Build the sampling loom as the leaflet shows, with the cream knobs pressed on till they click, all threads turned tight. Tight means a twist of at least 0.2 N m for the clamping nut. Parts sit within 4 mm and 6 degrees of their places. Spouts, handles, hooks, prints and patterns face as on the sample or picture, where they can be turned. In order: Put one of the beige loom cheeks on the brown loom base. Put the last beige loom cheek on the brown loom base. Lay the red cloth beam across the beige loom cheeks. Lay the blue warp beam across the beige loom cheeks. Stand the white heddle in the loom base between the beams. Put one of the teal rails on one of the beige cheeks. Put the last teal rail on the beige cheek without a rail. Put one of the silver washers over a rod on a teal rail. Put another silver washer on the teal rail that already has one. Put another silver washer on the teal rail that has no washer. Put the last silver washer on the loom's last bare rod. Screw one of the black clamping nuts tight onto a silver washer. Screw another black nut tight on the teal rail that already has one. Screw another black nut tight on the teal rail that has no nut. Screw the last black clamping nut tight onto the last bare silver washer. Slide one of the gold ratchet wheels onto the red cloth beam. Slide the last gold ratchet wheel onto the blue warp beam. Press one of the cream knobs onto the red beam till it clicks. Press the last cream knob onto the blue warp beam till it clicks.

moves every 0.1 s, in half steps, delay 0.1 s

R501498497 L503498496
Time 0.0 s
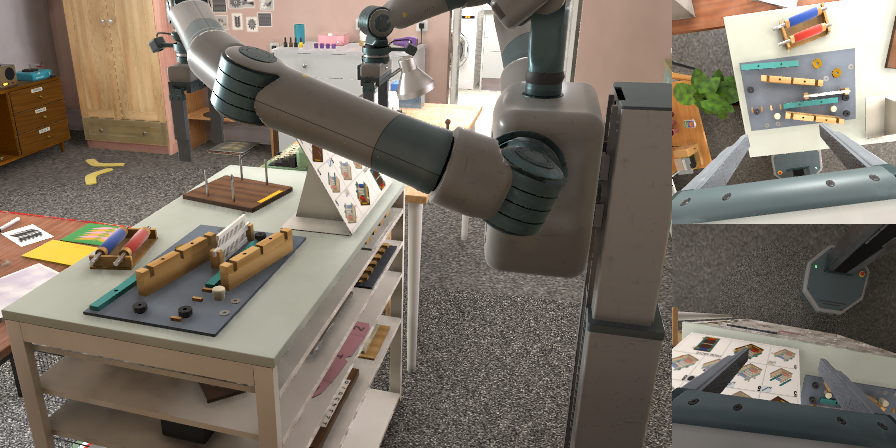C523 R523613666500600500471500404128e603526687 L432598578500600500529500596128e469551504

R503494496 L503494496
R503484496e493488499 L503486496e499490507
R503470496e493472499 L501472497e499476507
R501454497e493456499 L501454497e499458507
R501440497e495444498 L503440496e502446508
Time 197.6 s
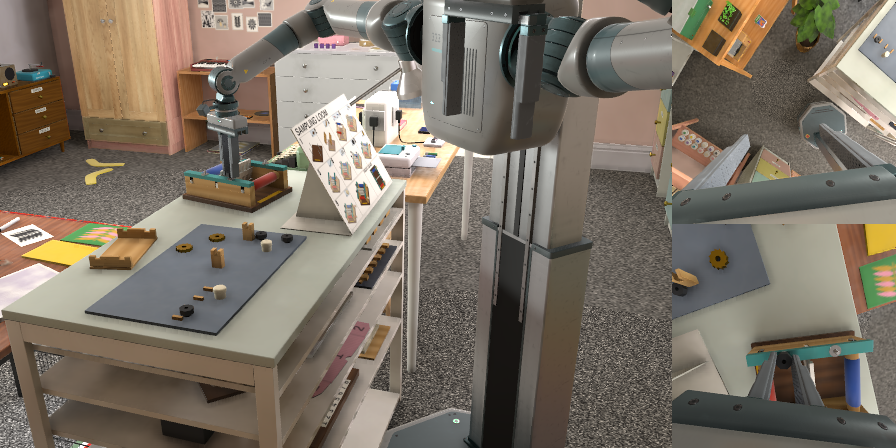C523 R421654710499600500438500578027e493548738 L547557460500600500455500589128e617529432

R504496501499660496500
R504496501499660498500
R504496501499660498500
R504496501499660498500
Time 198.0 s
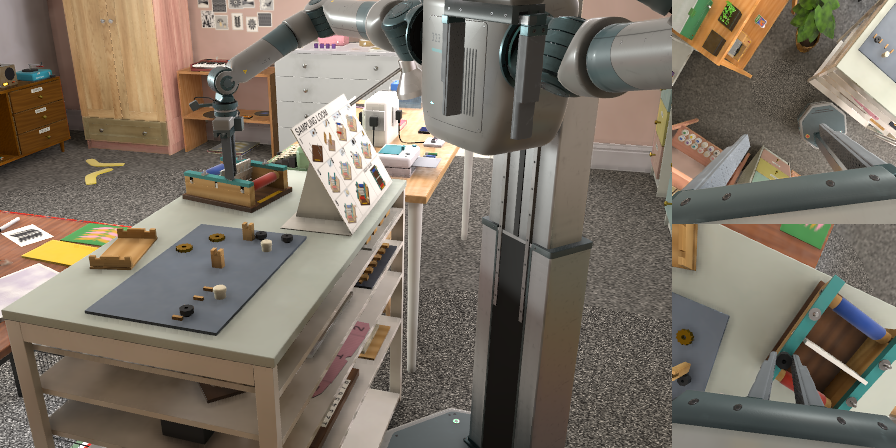C523 R421654710500600500517500599027e492548737 L547557460500600500455500589128e617529432

R504496501499660498500
R503496501499660498500
R503496501499660498500
R503496501499660498500
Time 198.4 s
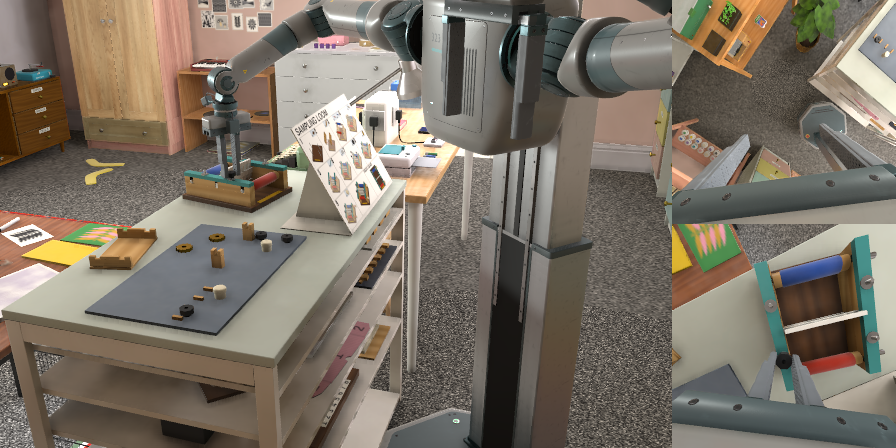C523 R421654710500600500584500554027e492548737 L547557460500600500455500589128e617529432

R503496501499660498500
R504496501499660498500
R504496501499654498500
R504496501499620498500
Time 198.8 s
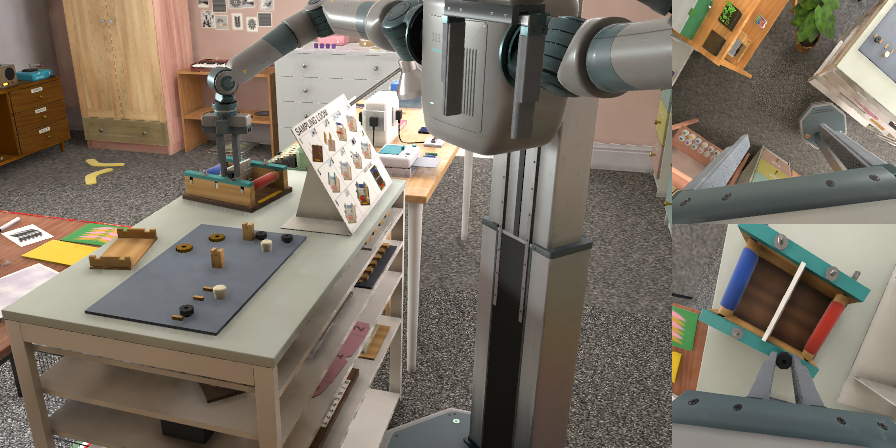C523 R421654710500600500596500473027e492548737 L547557460500600500455500589128e617529432

R504496501499580498500
hold
hold
hold
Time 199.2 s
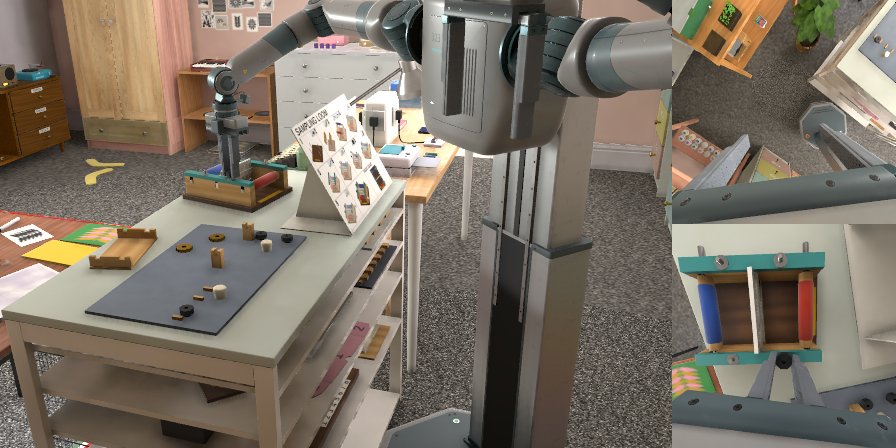C523 R421654710500600500576500435027e492547737 L547557460500600500455500589128e617529432

hold
hold
R503496501497454499512
R503496501497408499500
R502496499497368499500
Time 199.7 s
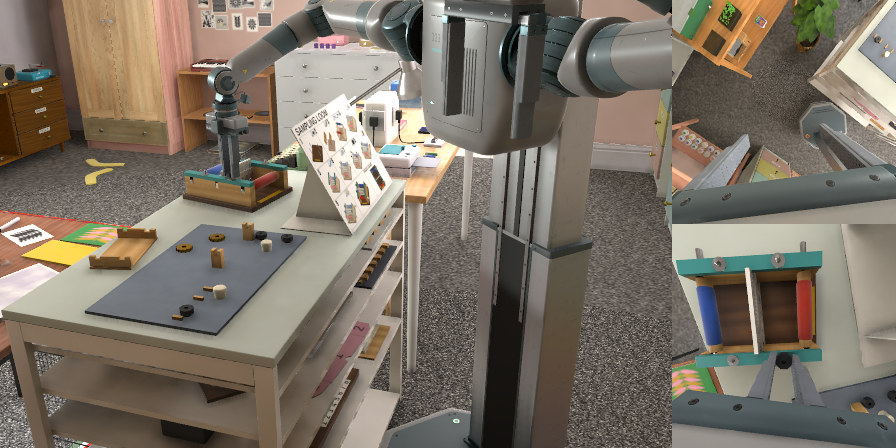C523 R421654710500600500577500436029e492547737 L547557460500600500455500589128e617529432

R504498499498350501500
R504500499498342501500
R502498499498340501500
R502498499499340503500
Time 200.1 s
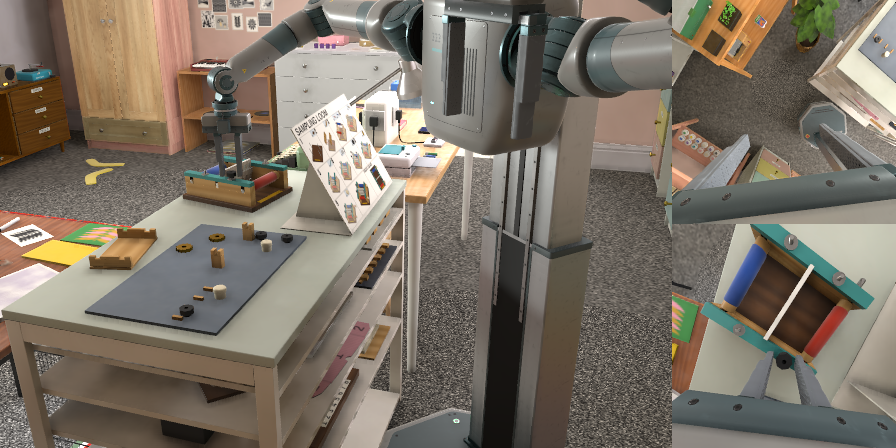C523 R421654710501600499600499503039e492547737 L547557460500600500455500589128e617529432

R502498499499340503500
R502498499499340503500
R502498499499340503500
R502498499499340503500
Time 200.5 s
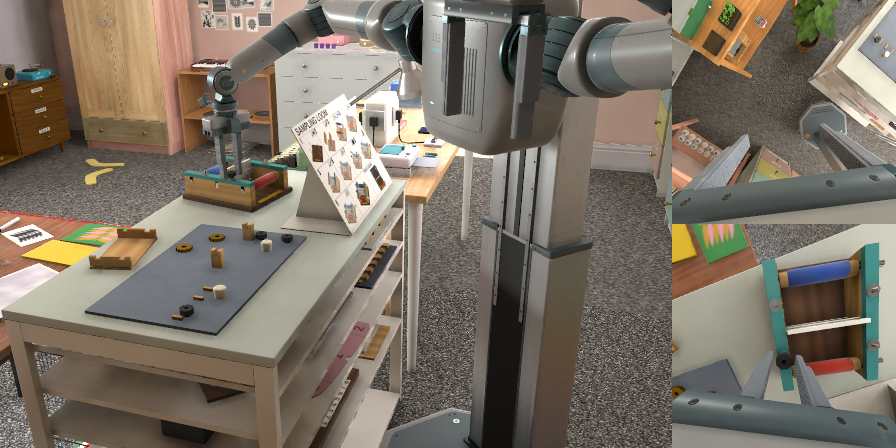C523 R421654710501600499565500576039e492547737 L547557460500600500455500589128e617529432

R502498499498340501500
R502498499498340501500
R502498499498340501500
R502498499499340503500
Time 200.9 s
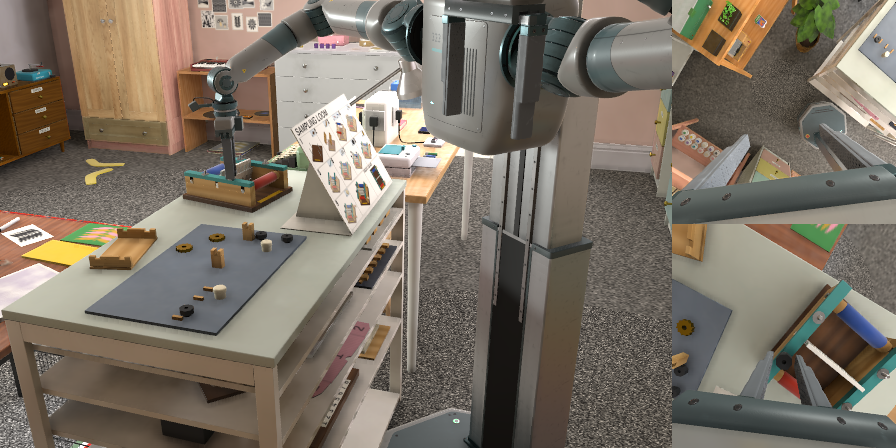C523 R421654710501600499487501599039e492547737 L547557460500600500455500589128e617529432

R503498501499340503500
R503496501499340503500
R504496501499340503500
R502496499498340501500
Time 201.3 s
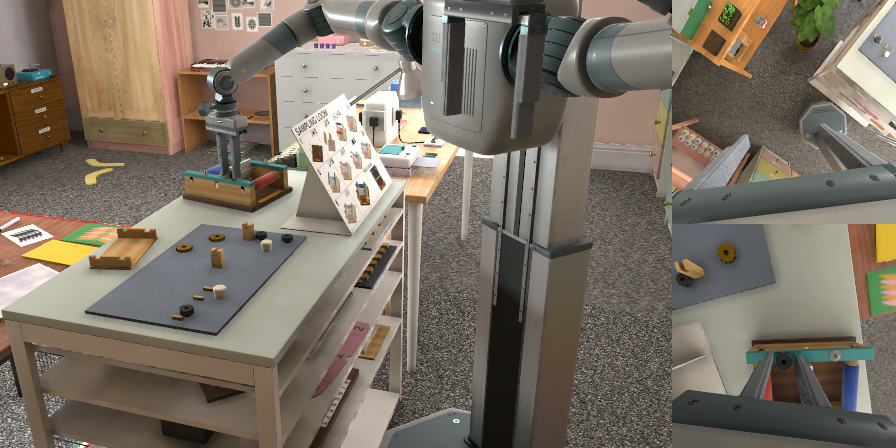C523 R421654710501600499417501556039e492547737 L547557460500600500455500589128e617529432

R502498499498340501500
R502498499498340501500
R502498499499340503500e500508500 Le497500499
R502498499499340503500
